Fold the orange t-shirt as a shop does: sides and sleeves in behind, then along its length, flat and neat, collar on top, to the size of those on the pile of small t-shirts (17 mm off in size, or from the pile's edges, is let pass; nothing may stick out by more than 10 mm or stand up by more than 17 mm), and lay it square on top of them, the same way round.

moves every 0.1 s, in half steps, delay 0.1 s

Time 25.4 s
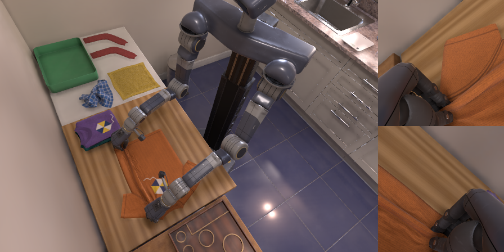C557 R438787395500600500416500447000t515535625i521550626m504550626r488547622l473549609e508745471 L487787315500600500585500553001t515465626i522449626m504448626r488453622l473451609e572725372

Rt505538482 Li495519491
Li497521490
hold
hold
hold
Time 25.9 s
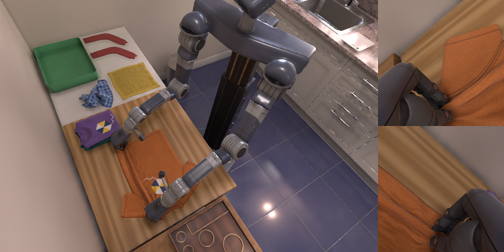C557 R438787395500600500415500447000t515537625i521551626m506550626r488547622l473549609e508745471 L487787315500600500585500553000t515463626i521448626m506448626r488453622l473451609e572725372

R503494503500500500500 L504494501499500502500
R503482503497500501500 L506482502
R503470503497500503500 L506468502497500503500
R503460503498500506500 L505460504496500505500
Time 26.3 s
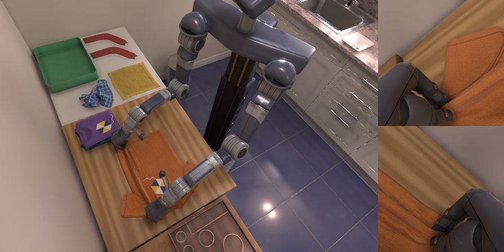C557 R438784395499600499415499447000t514537625i521551626m506550626r488547622l473549609e508746471 L487785315499600500585501553000t515463626i521448626m506448626r488453622l473451609e573726373

R505456504498500506500 L505456504496500505500
R503454503496500505500 L506454502496500505500
R503454503496500505500 L506454502498500506500e513502494
R503452503496500505500 L504452501498500506500
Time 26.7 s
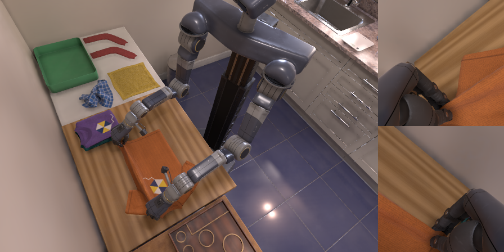C557 R438775395495600497416494447000t514537625i521552626m506550626r488547622l473549609e509746472 L488775315495600497585506553000t515463626i521448626m506448626r488453622l473451609e577729374

R503454503498500506500 L503452503496500505500
R503454503498500506500 L505454504496500505500
R504456501496500505500 L506458502498500506500
R503460503496500505500 L504460501499500504500
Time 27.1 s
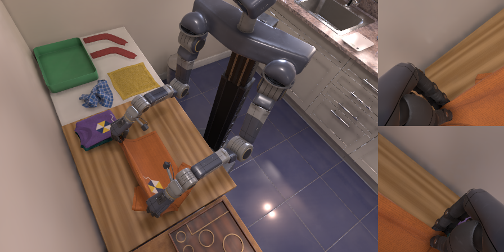C557 R439764396491599494416489447000t514537625i521552626m506550626r488547622l473549609e509746471 L488765315491599494584511553000t515463626i521448626m506448626r488453622l473451609e579730373

R503466503 L503466503499500504500
R501474503499500502500 L504472501
R502484501 L502486501497500501500
hold
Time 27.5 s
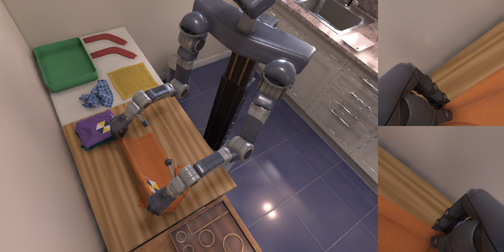C557 R439758396489599493416487447000t514537625i521552626m506550626r488547622l473549609e508745471 L488758315488599492584514553000t515463626i521448626m506448626r488453622l473451609e580730373

L501498503500500500500
hold
hold
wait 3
R501500503499500502500
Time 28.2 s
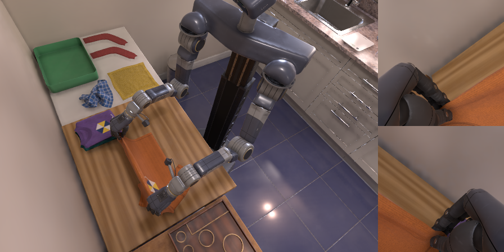C557 R439758396489599493416487447000t515537625i521552626m506550626r488547622l473549609e508745471 L488758315488599493584514553000t515463626i521448626m506448626r488453622l473451609e580730373

R502494501 L502494501
R502480501 L504482501499500502500
R501470498497500501500 L504470501499498504500
R501466498497500503500 L504466500
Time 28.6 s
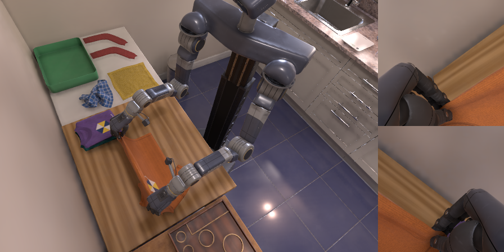C557 R439754396488599492416485447000t515537625i521552626m506550626r488547622l473549609e507745470 L488754315487599492583515553000t515463626i521448626m506448626r488453622l473451609e580729373

R501462498499498504500 L506462500497500503500
R502460494499498504500 L507460498497498503500
R501458492497498503500 L510458497499496504500
R499456491497496503500 L510456497499496504500
